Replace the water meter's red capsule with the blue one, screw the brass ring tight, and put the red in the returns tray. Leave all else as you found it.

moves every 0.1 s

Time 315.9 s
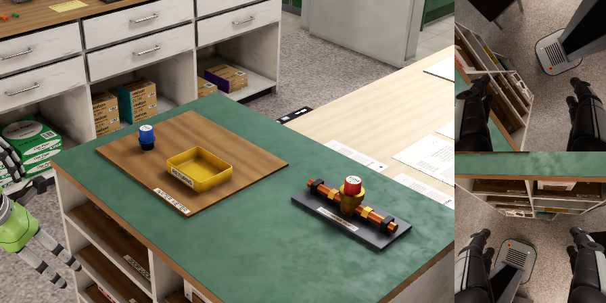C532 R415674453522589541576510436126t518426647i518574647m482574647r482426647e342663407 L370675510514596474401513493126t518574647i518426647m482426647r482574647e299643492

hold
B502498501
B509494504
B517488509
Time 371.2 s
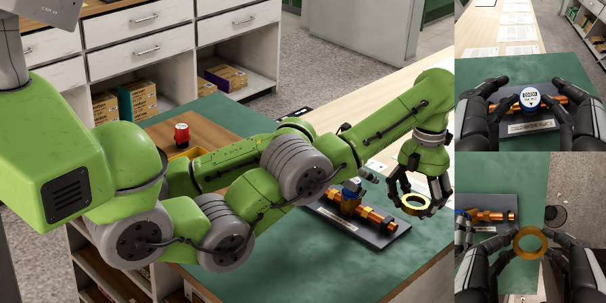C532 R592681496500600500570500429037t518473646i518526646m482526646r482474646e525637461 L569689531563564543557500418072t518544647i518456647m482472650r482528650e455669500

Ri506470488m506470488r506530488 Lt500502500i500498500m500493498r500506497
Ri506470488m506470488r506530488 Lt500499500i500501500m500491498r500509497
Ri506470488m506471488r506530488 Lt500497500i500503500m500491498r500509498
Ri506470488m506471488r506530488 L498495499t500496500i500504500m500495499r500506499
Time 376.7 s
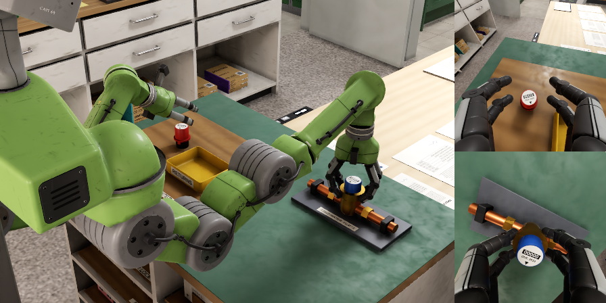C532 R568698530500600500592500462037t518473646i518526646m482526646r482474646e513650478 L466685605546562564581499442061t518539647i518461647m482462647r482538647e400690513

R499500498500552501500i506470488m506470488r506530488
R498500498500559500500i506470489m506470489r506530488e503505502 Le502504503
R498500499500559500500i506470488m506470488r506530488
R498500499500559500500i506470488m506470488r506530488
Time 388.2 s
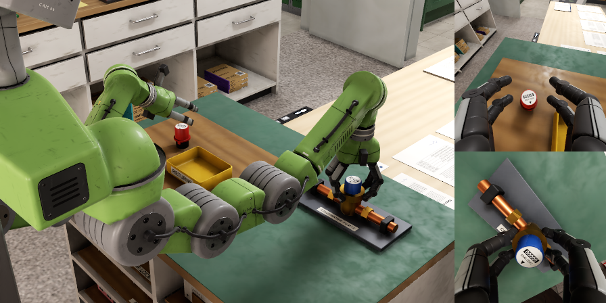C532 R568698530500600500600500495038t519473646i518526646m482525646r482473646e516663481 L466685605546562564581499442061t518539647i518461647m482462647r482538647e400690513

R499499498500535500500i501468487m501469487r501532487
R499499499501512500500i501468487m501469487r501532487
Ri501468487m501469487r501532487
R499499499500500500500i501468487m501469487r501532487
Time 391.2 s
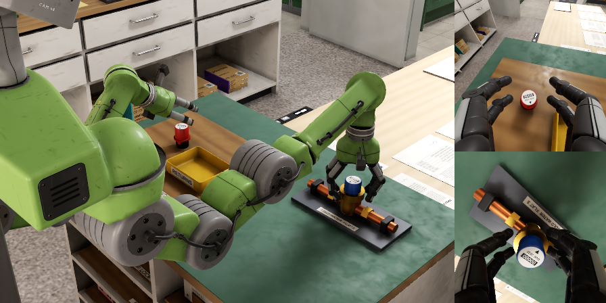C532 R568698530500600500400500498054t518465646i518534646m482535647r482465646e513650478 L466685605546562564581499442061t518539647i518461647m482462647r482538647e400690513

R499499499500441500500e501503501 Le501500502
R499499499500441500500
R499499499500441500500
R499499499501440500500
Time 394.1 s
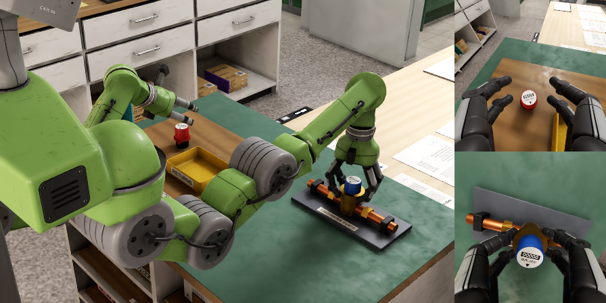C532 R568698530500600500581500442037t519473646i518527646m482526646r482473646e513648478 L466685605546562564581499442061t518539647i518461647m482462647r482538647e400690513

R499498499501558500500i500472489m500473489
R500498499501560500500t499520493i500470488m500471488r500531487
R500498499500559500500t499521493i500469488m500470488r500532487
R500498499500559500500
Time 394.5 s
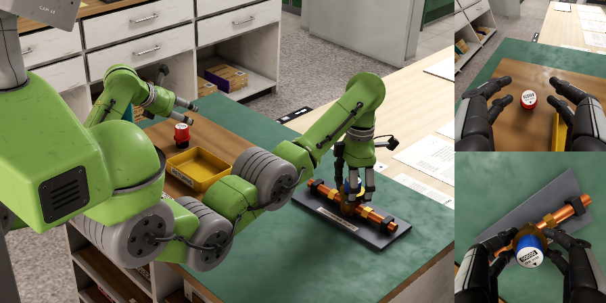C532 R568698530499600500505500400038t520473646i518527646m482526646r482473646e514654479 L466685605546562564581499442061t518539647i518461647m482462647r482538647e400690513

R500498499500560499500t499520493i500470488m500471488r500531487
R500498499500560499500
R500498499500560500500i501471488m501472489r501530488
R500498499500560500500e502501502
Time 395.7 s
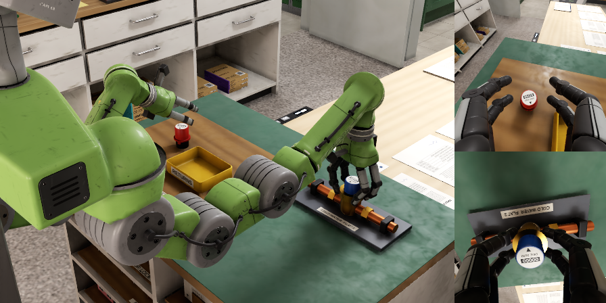C532 R568699531500600500452500588038t520473646i518527646m482526646r482473646e514659480 L466685605546562564581499442061t518539647i518461647m482462647r482538647e400690513

R499498498500559500500i501471488m501472489r501530488e501498501 Le501501501
R499498498500559500500i501471488m501472489r501530488e502496501
R499498498500560500500t498519494i501470489m501472489r501530488e502498501
R499498498500560500500i501470488m501472489r501530488e502499501
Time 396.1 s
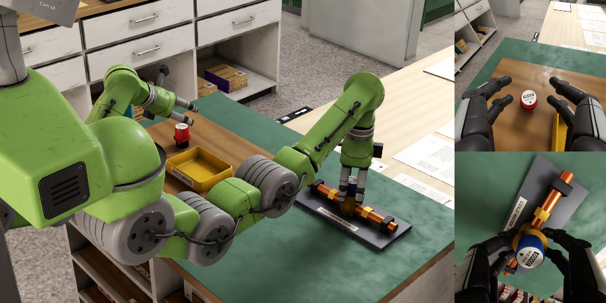C532 R568699531500600500539500592038t519473646i518527646m482526646r482473646e514659480 L466685605546562564581499442061t518539647i518461647m482462647r482538647e400690513

R499498498500559500500i502470488m502472489r502530488e502498500
R499498498500559500500i502471488m502472489r502530488e501499501
R499498499500560500500i502471488m502472489r502530488
R499498499501560500500i502471488m502472489r502530488e502504501
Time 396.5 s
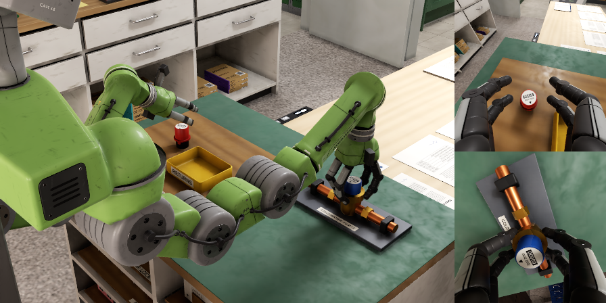C532 R568699530499600499596501527038t519473646i518527646m482526646r482473646e515660480 L466685605546562564581499442061t518539647i518461647m482462647r482538647e400691513

R499498499501559499500t499520493i502471488m502472489r502530488
R499498499500555500500i502471488m502472489r502530488
R499498499500535500500i502471488m502472489r502530488
Ri502470488m502472489r502531488
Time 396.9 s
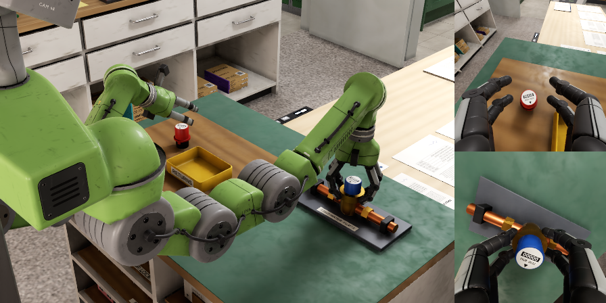C532 R568699530499600500593500464038t519473646i518526646m482526646r482473646e515662481 L466685605546562564581499442061t518539647i518461647m482462647r482538647e400690513

Ri502471488m502472489r502531488
R499498499500500500500i502470488m502471489r502531488
Ri502470488m502472489r502531488
Ri502470488m502472489r502531488
Rt499516495i502477492m502478492r502524492
Rt500505499i501492498m501492498r501508498
Rt500499500i500501500m500501500r500499500
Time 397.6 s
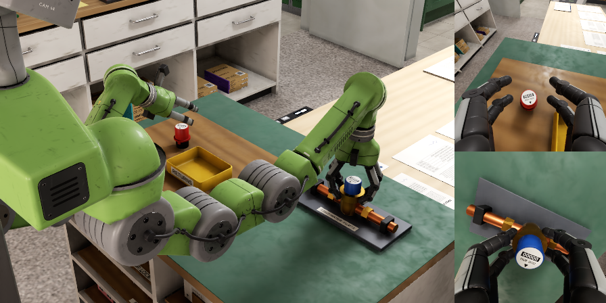C532 R568699530499600500593501463040t519472646i518527646m482527646r482472646e516662481 L466685605546562564581499442061t518539647i518461647m482462647r482538647e400690513

Rt500499500i500501500m500501500r500499500
R499499499500498500500t500499500i500501500m500501500r500499500
Rt500498500i500502500m500502500r500499500
R499499499500497499500t500495500i500505500m500506500r500495500
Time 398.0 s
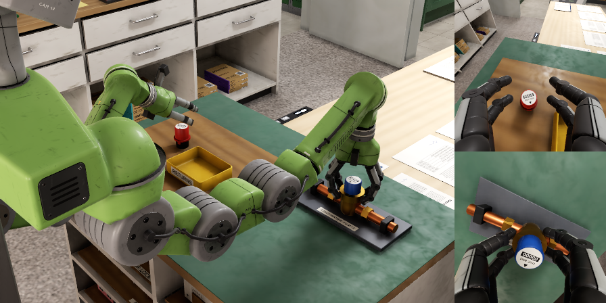C532 R568699531499600500594501465045t519469646i518529646m482529646r482469646e516662481 L466685605546562564581499442061t518539647i518461647m482462647r482538647e400690513

R499499499500493499500t499494500i500506500m500507500r500494500
R498499499500486500500t499496500
R498500498500469501500t500499500m500502500r500498500
R498499498500452500500
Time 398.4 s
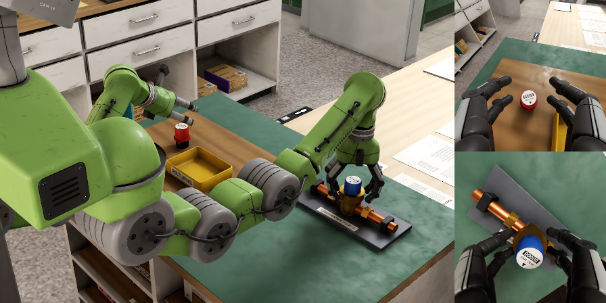C532 R568699530500600500600500500054t519465646i518535646m482535646r482464646e515661481 L466685605546562564581499442061t518539647i518461647m482462647r482538647e400690513

R499499498500444500500
R499499499500447500500
R499499499500467500500e499491499 Le501501501
R499499499500489500500
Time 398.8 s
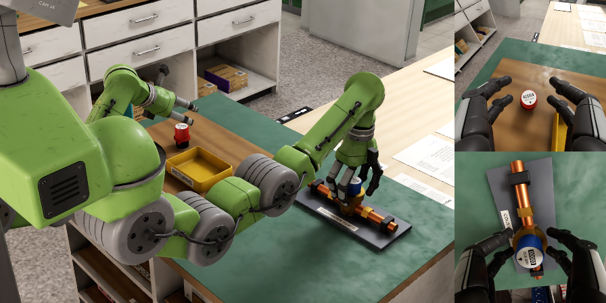C532 R568698531500600500582500557054t519465646i518535646m482535646r482464646e514658480 L466685605546562564581499442061t518539647i518461647m482462647r482538647e400691513

hold
hold
Rt500503500i500498500m500498500r500503500
Rt500505500i500496500m500495500r500508500
Rr500505500
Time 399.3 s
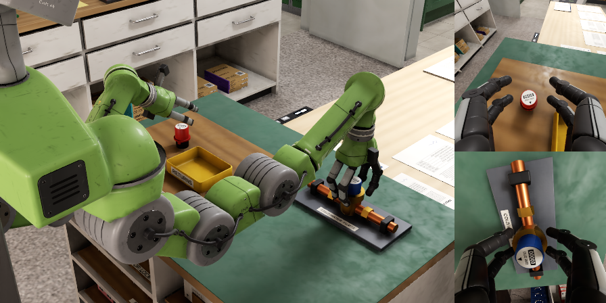C532 R568699530500600500582500557050t519467646i518533646m482533646r482467647e514658480 L466685605546562564581499442061t518539647i518461647m482462647r482538647e400691513

Rt500505500i500496500m500496500r500505500
R499499499500501500500t500505500i500496500m500496500r500505500
R499499499500502500500t499500500i500496500m500496500
R499499499500504500500i500496500m500496500r500499500
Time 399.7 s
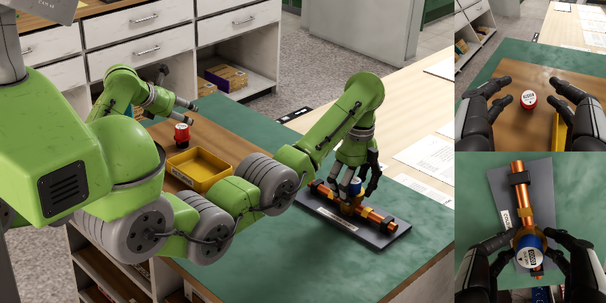C532 R568698530500600499583501556043t519471647i518530646m482529646r482471647e514658480 L466685605546562564581499442061t518539647i518461647m482462647r482538647e400691513

R499499499500506500500t500514496i500482495m500482495r500519494
R498499499500510500500t500528489i500465485m500465485r500536484
R498499499501514500500t500537483i500453475m500454475r500549473
R498498499501519500500t500533485i500456478m500457477r500545476
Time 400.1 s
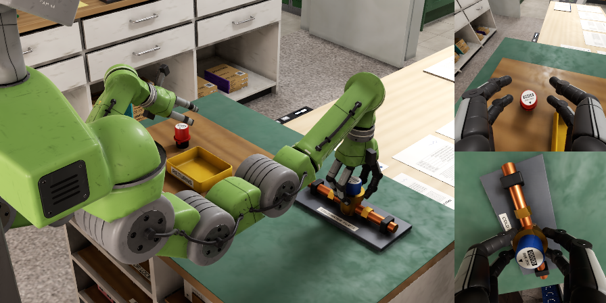C532 R568699530499600500590501543038t519473646i518527645m482526646r482474646e515659480 L466685605546562564581499442061t518539647i518461647m482462647r482538647e400691513

R499498499500524500500t500530487i500459480m500459480r500541479
R499498499500526500500t499527489i500461483m500462482r500538482
R499498499500527500500t499526490i500464485m500464484r500536484
R499498500500527500500t499525491i500465486m500466485r500534485
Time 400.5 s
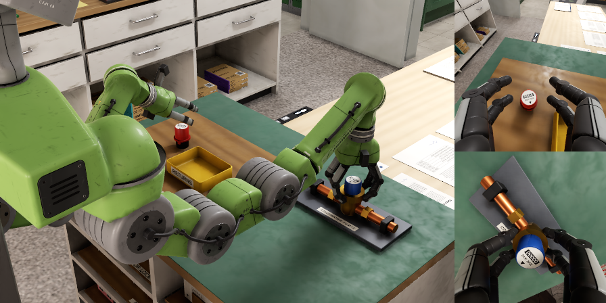C532 R568699530499600500600501508038t519474646i518527645m482526646r482474646e515661480 L466685605546562564581499442061t518539647i518461647m482462647r482538647e400691513

R499498499500527500500t499524491i500466486m500467486r500533486
R499498499500528499500i500467487
R499498499500526499500t499524491r500532486
R499498499500517500500i500468487
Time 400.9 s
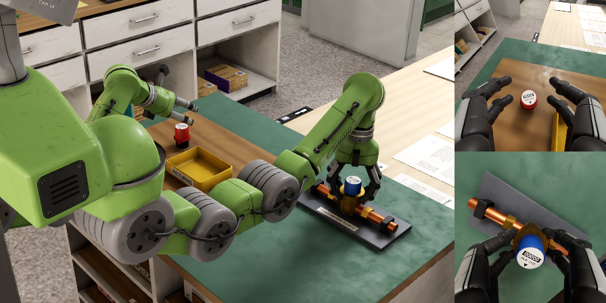C532 R568699530500600500596500471038t519473646i518527646m482527646r482474646e515662481 L466685605546562564581499442061t518539647i518461647m482462647r482538647e400691513

hold
hold
Rt500525491i500466486r500533486
Rt500519494i500473491m500474491r500525491 L500501500
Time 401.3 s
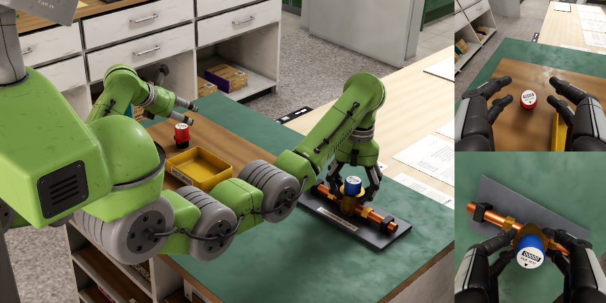C532 R568699530500600500594500467039t518473646i518528646m482526646r482475646e515662481 L466685605546562564581499442061t518539647i518461647m482462647r482538647e400691513

Rt500507499i500490498m500491498r500509498 L501505502
R499497500t500499500i500501500m500501500r500499500 L502510503
R499492500500500500500t500499500i500501500r500499500 L502517505
R499484500500495500500t500499500i500501500m500502500r500498500 L503522505
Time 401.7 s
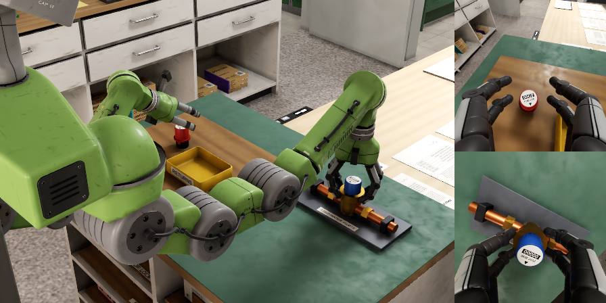C532 R568697530499600500595501468044t519470647i518530646m482529646r482471647e515661481 L467691607546562564581499442061t518539647i518461647m482462647r482538647e400692513

R499470499500488499500t500499500i500501500m500502500r500499500 L501519504
R498462496501484498500t500495500i500505500m500506500r500494500 L499514500
R496467487503489493500t500492500i500508500m500509500r500490500
R495478478505497487500t500493500i500508500m500508500 L499501498
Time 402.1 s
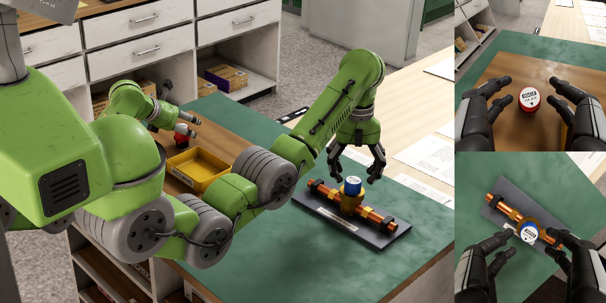C532 R568683528508600504598493484055t519464647i518535646m482535646r482465647e513653479 L467696608546562564581499442061t518539647i518461647m482462647r482538647e399694512

R494487472506502484500
R494492471507505483500t500498500m500503500
R494494470508507483500
R494495470508508482500
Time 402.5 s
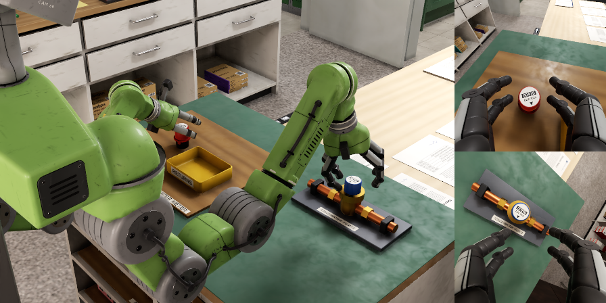C532 R566679515534593514592470474062t519461647i518539646m482539646r482462646e503669468 L467696607546562564581499442061t518539647i518461647m482462647r482538647e399694512

R494495470508508482500
R494496470508508482500e477539480
R494497474506507485500e481531484 Le501501502
R495497480504505488500
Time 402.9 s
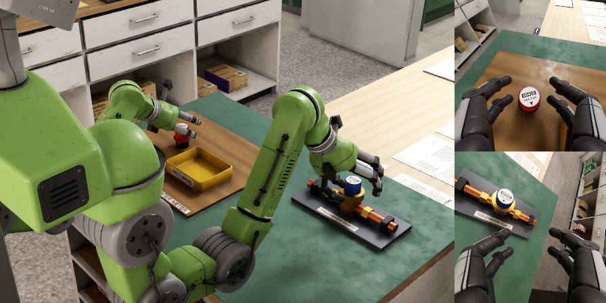C532 R564677504557580519579453461062t519461647i518539646m482539646r482461646e494686460 L467696607546562564581499442061t518539647i518461647m482462647r482538647e399695512

R498498488503503493500
hold
R500500499 L500500500
hold
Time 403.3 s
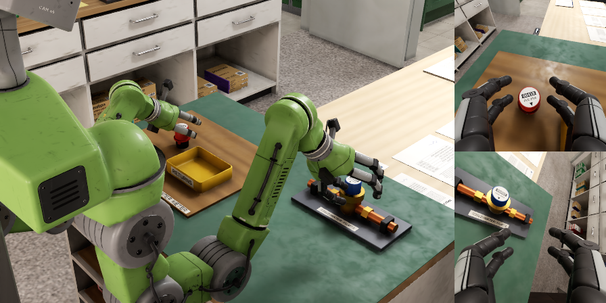C532 R564677502561577520576450459062t519461647i518539646m482539646r482461646e492690458 L468696608546562564581499442061t518539647i518461647m482462647r482538647e399695512

Lm500504500r500498500
Lm500513501r500486501
Lm500510502r500490502
Lm500511502r500489502
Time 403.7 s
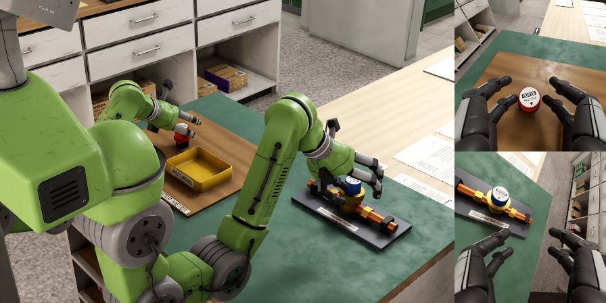C532 R564677502561577519576450459062t519461647i518539646m482539646r482461646e492690459 L467696608546562564581499442061t518539647i518461647m482471648r482529648e399695512

Lm500512501r500488501
Lm500514499r500486499
Lm500515498r500485498
Lm500516497r500484497
hold
Lm500516496
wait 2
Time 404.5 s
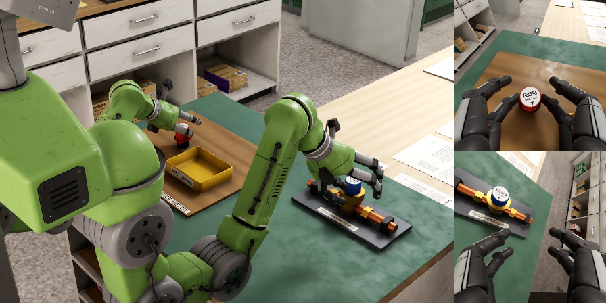C532 R564677502561577519576450459062t519461647i518539646m482539646r482461646e492690459 L467696607546562564581499442061t518539647i518461647m482476651r482525650e399695512

L499493500
L500484499
L501470496
L503462490500501500500
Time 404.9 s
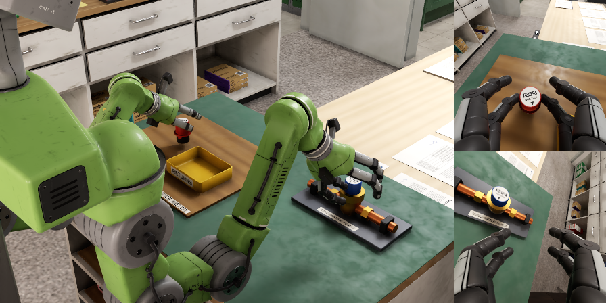C532 R564677502561577519576450459062t519461647i518539646m482539646r482461646e492690459 L468690607546562564581499442061t518539647i518461647m482476651r482525651e401692514

L509472474500506500500
L515488458500510500500
L518497450500511499500
L518499449500511499500
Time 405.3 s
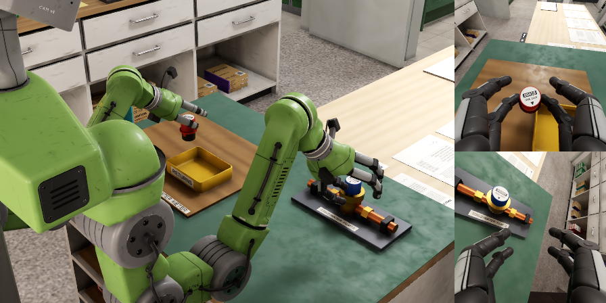C532 R564677502561577519576450459062t519461647i518539646m482539646r482461646e492690459 L474682592553561558574499433061t518539647i518461647m482476651r482525651e399690509

L518501452500511500500
L516501457500510500500
L512501469499508500500
L507501480499505500500
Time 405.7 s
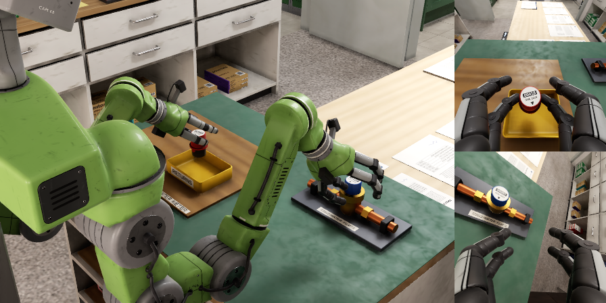C532 R564677502561577519576450459062t519461647i518539646m482539646r482461646e492690459 L481683574561561551564500423061t518539647i518461647m482476651r482525651e395691503

L503500490
hold
hold
hold
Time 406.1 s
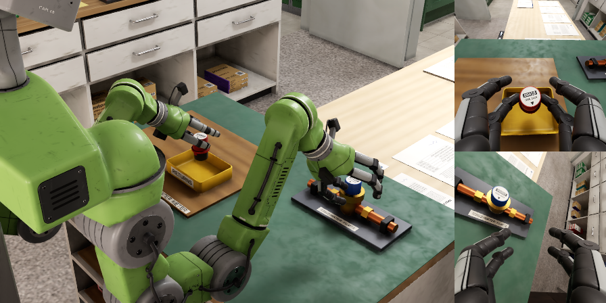C532 R564677502561577519576450459062t519461647i518539646m482539646r482461646e492690459 L482683571562561549563499422061t518539647i518461647m482476651r482525651e395691502

L499506499
L499514499
L499521499
L499523499
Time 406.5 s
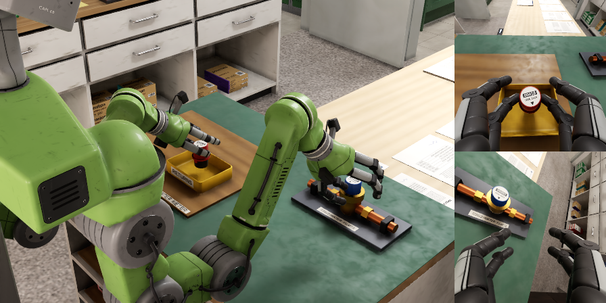C532 R564677502561577519576450459062t519461647i518539646m482539646r482461646e492690459 L482690571562562549563499422061t518539647i518461647m482476651r482525651e393694501

L499520499
L499514499
L499507499
hold
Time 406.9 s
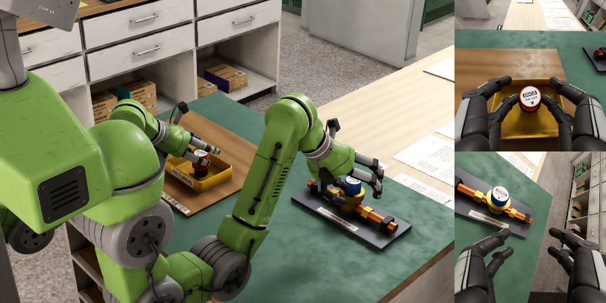C532 R564677502561577519576450459062t519461647i518539646m482539646r482461646e492690459 L481695571562561549563499422061t518539647i518461647m482476651r482525651e391696499

hold
Lm500508498r500492498
Lm500501500r500499500
Lt500501500i500499500m500499500r500501500
Lt500502500i500498500m500498500r500502500
Lt500503500i500497500m500498499r500502499
Lt500504500i500496500m500497499r500503499
Lt500508500i500491500m500492498r500507498
Lt500511500i500489500m500486497r500513497
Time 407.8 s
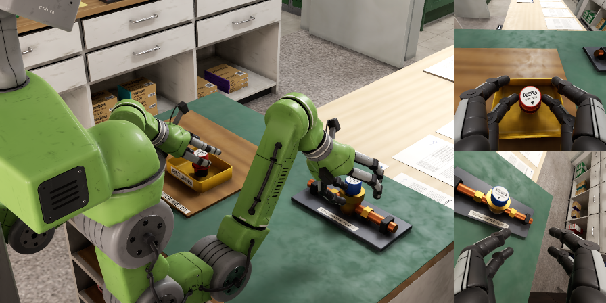C532 R564677502561577519576450459062t519461647i518539646m482539646r482461646e492690459 L481695571562562549563499422071t518544647i518457647m482471650r482529650e391696499

Lt500507500i500492500m500485497r500515497
Lt500502500i500498500m500488498r500512498
Lt500498500i500502500
Lt500496500i500504500m500498500
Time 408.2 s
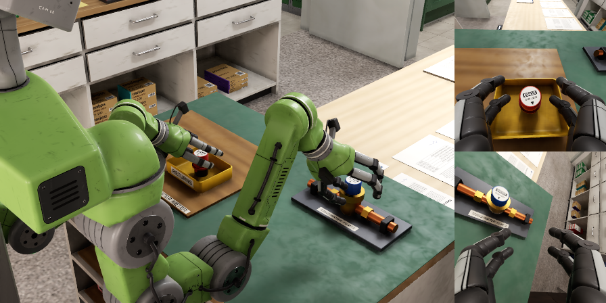C532 R564677502561577519576450459062t519461647i518539646m482539646r482461646e492690459 L481695571562561549563499422083t518550647i518450647m482456647r482544647e391696499

Lt500495500i500504500
Lt500495500i500505500r500499500
hold
hold
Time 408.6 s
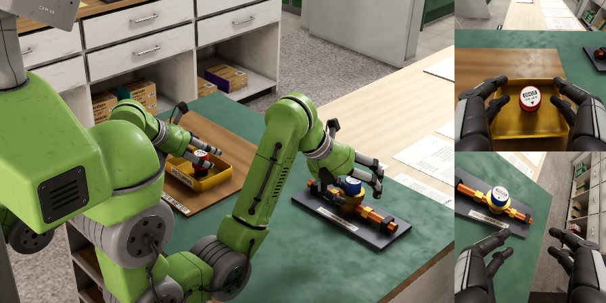C532 R564677502561577519576450459062t519461647i518539646m482539646r482461646e492690459 L481695571562561549563499422073t518544647i518455647m482456647r482544647e391696499

L499496500
L498490499
L496479499
L493466499
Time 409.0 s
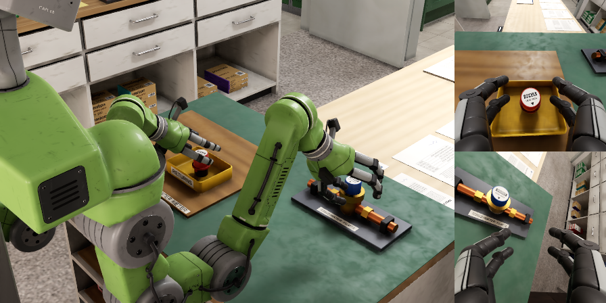C532 R564677502561577519576450459062t519461647i518539646m482539646r482461646e492690459 L481691571562561549563499422072t518544647i518456647m482456647r482544647e392694500

L487460508
L479465522
L475472532
L474477534
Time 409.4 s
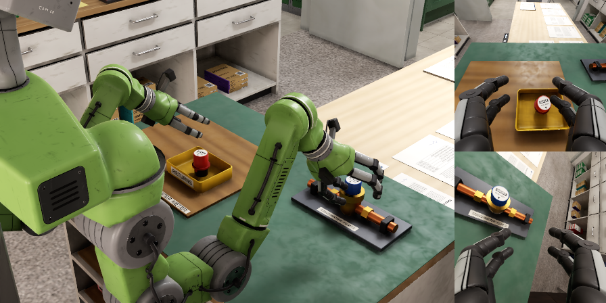C532 R564677502561577520576450459062t519461647i518539646m482539646r482461646e492690459 L473676579562561549563499422072t518544647i518456647m482456647r482544647e396688505

L478482528
L484488519
L491493509
L497496503
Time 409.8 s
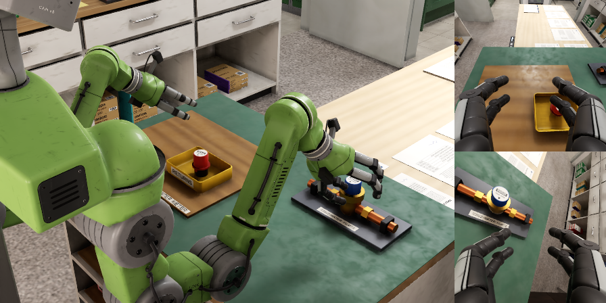C532 R564677502561577519576450459062t519461647i518539646m482539646r482461646e492690459 L466670589562561549563499422072t518544647i518456647m482456647r482544647e397684510

hold
hold
hold
hold
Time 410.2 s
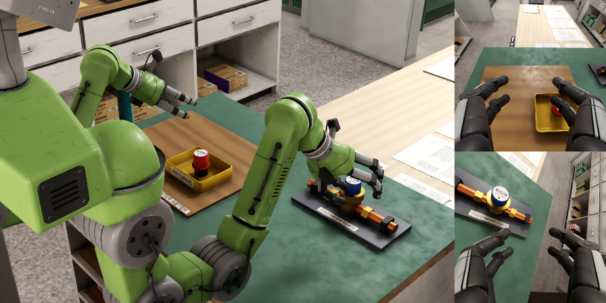C532 R564677502561577519576450459062t519461647i518539646m482539646r482461646e492690459 L466670589562561549563499422072t518544647i518456647m482456647r482544647e397684511

hold
hold
hold
hold
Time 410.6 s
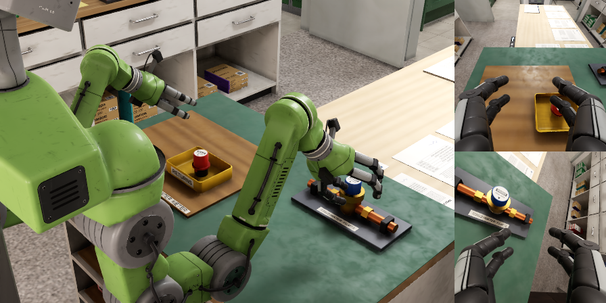C532 R564677502561577519576450459062t519461647i518539646m482539646r482461646e492690459 L466670589562561549563499422072t518544647i518456647m482456647r482544647e397684510

done
